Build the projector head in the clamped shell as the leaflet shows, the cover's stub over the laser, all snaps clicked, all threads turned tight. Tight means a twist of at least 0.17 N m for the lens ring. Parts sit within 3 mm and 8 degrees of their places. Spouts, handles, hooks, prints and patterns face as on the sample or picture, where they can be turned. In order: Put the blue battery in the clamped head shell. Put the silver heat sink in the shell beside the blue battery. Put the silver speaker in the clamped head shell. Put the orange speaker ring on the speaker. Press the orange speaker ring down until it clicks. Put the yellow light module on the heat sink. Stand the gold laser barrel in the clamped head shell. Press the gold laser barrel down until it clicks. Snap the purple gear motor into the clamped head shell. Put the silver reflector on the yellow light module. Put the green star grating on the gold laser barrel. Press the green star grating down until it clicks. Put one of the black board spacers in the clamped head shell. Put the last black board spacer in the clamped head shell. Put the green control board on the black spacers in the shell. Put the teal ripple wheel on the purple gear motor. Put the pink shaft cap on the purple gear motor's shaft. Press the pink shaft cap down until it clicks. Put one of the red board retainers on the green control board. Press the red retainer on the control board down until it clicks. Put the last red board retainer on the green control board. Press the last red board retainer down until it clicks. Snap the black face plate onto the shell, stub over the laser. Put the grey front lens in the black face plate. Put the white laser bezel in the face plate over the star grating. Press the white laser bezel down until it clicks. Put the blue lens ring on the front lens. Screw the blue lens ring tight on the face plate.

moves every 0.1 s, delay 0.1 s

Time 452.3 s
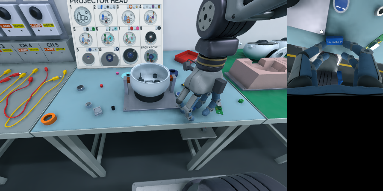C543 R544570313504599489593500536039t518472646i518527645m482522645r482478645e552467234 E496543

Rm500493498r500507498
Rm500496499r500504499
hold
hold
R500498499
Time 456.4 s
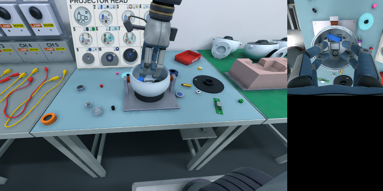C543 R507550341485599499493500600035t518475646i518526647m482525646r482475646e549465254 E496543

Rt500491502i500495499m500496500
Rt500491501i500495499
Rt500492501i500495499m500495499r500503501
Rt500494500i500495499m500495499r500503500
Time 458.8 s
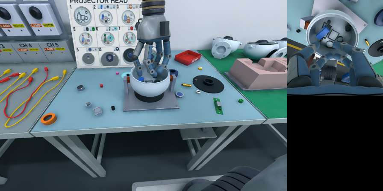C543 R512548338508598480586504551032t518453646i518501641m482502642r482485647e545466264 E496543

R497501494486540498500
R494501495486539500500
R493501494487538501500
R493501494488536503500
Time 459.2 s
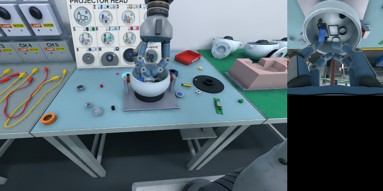C543 R510548335492591460600506493031t518453646i518500640m482501642r482485647e543467272 E496543

R493502495490532504500
R494502496492524504500
R495504498495515503500
R496509501498507502500
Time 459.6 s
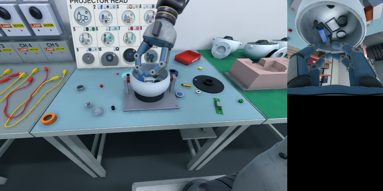C543 R506549333470584456587506452031t518453646i518500640m482501642r482485647e545467272 E496543

R496511503
R498508503
R499504501
hold
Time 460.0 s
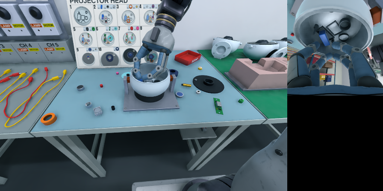C543 R505552334467584456585507449031t518453646i518500640m482501642r482485647e545467273 E496543

hold
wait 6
R500503500
R499505500
R499506500500500499500
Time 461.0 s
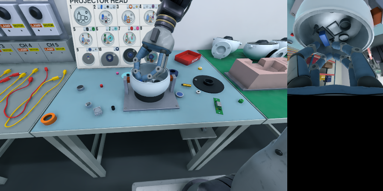C543 R505553334467584456586507449031t518453646i518500640m482501642r482485647e545467274 E496543

R499505500
R499505500
R501503500
R504500499499500499500
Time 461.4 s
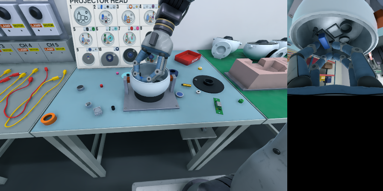C543 R504555334468584456586506449031t518453646i518500640m482501642r482485647e545468275 E496543

R505498498498500498500
R505497498498500497500
R505497499498500497500
R504497499499500497500
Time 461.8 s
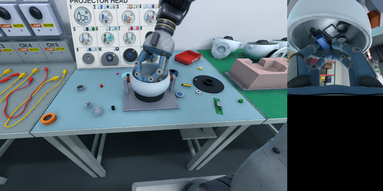C543 R507555333470584454586502449031t518452646i518500640m482501642r482485647e545468275 E496543

R504498499498500497500
R504498498498500497500
R504498499498500497500
R503498499
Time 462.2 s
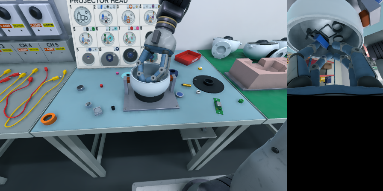C543 R508554332474584452586498449031t518452646i518500640m482501642r482485647e545468275 E496543

R502499499
Rt501500501
hold
hold
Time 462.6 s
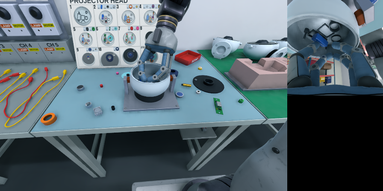C543 R509553332475584452586496449032t519452647i518500640m482501642r482485647e545468275 E496543

hold
Rt500501500
Rt499502499
hold
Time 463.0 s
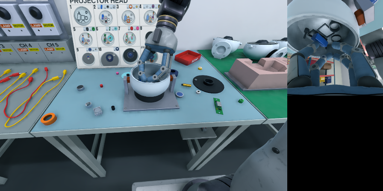C543 R509553332475584452586496449032t519451647i518500640m482501642r482485647e545468275 E496543

Rt499501498
hold
hold
Rt500499501
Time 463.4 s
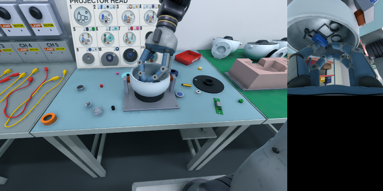C543 R509553332475584452586496449031t518453645i518500640m482501642r482485647e545468275 E496543

Rt501500501
Rt501500501
hold
Rt501501501
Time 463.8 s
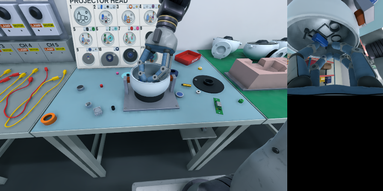C543 R509553332475584451586496449031t518452646i518500640m482501642r482485647e545468275 E496543

Rt501502501
hold
Rt500502501
Rt499501501
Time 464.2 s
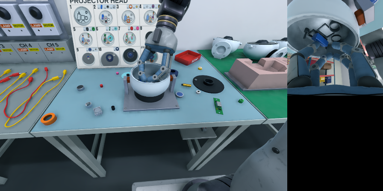C543 R509553332475584452586496449031t519452647i518500640m482501642r482485647e545468275 E496543

Rt499501500
R500501500t498500499
R500502500t499499498
R500501501t500499498
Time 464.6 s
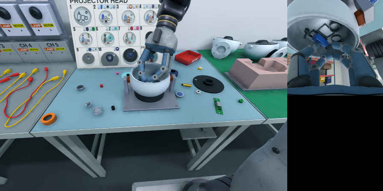C543 R509553332475584452586496449031t518453647i518500640m482501642r482485647e545468275 E496543

R500500502
R499500503t501500500
R499501504
R499501504t501501501
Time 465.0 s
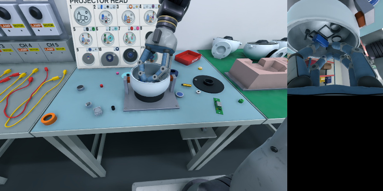C543 R509553333475584451586496449032t518452645i518500640m482501642r482485647e545468276 E496543

hold
R500500501t501502502
Rt500503502
hold
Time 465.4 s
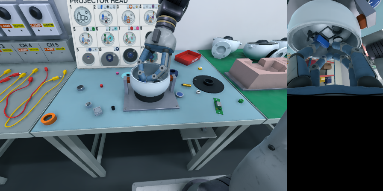C543 R509554334475584452586496449031t519452647i518500640m482501642r482485647e544468277 E496543

Rt500503500
Rt500502499
Rt501500498
Rt501499498
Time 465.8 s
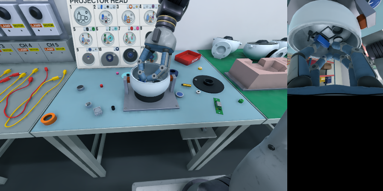C543 R509554334475584452586496449030t518453647i518500640m482501642r482485647e544468277 E496543

Rt501498498
Rt500498499
Rt500499501
Rt499501501
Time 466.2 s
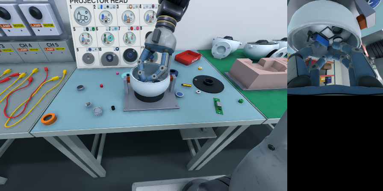C543 R509554334475584452586496449032t519451645i518500640m482501642r482485647e544468277 E496543

hold
R499501501
R499501502
R500501502
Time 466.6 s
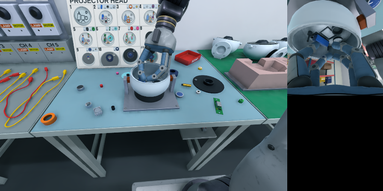C543 R509554334475584451586496449032t518452646i518500640m482501642r482485647e544468277 E496543

R500501502t501501501
R499501502
R499501502
Rt501499501
